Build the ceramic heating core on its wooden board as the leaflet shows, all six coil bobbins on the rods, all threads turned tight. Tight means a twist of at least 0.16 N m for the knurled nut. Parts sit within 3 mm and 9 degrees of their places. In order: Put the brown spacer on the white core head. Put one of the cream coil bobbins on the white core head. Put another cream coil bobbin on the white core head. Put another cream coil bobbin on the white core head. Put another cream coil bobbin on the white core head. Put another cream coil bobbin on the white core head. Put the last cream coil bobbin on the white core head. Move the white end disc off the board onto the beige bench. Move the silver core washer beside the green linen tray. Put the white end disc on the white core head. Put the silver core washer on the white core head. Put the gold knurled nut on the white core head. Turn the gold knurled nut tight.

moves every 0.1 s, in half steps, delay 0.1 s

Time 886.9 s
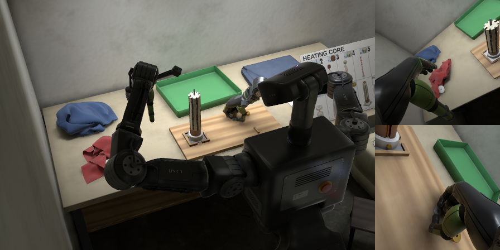C538 R538791627500600500417500555008t518530606i518561608m506543575r490540566l478539560e632731596 L456713544500600500537500407096t515512623i521394624m504394625r487393622l472396602e451694451

Rt500504500i501495500
Rt500504500i501495500
Rt500504500i500495500
Rt500503500i500495500
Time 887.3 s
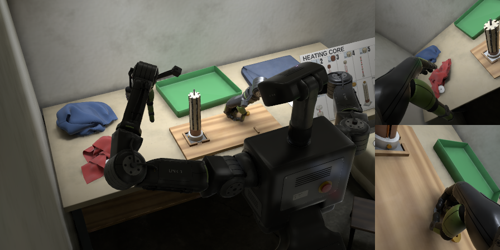C538 R538791627500600500417500555000t518534607i519555608m506543575r490540566l478539560e632731596 L456713544500600500537500407096t515512623i521394624m504394625r487393622l472396602e451694451

Rt500503500
Rt500503500
Rt500504500
Rt500504500
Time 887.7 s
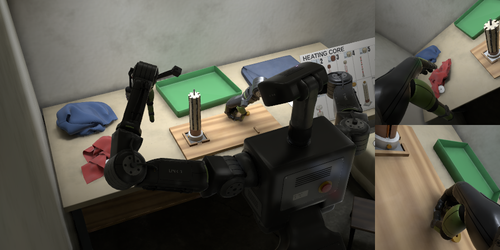C538 R538791627500600500417500555000t518537607i519552608m507543574r490540566l478539560e632731596 L456713544500600500537500407096t515512623i521394624m504394625r487393622l472396602e451694451

Rt500505500
Rt500500499
Rt500502498i501497498m500500498r500501498l501500499
Rm500500497r500500497l501500497
R503496500r500500498l501500498
R503484500t500498501i499503500
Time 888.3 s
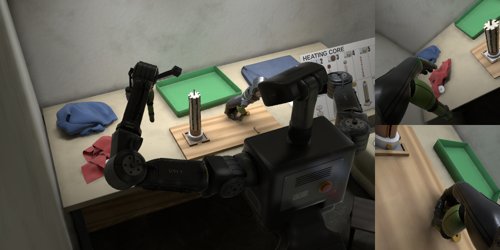C538 R538791627500600500417500555000t518540606i520551607m507544572r490540564l479539558e632731596 L456713544500600500537500407096t515512623i521394624m504394625r487393622l472396602e451694451

R503472500t499491501i498512501m500500501r500500501l500500501
R501464498t499486501i498517500m500500502r500500502l500500502
R501462498t500488499i498516500e500476500 Le502500501
R501462498t500491500m500500502
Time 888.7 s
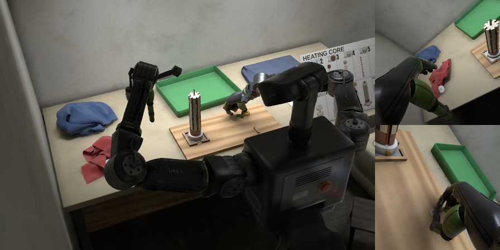C538 R538785627500600500417500555012t517528607i518567608m507543573r490540565l479539559e632727596 L456713543500600500537500407096t515512623i521394624m504394625r487393622l472396602e451694451

R503468500t500496500
R503480500t500498500
hold
hold
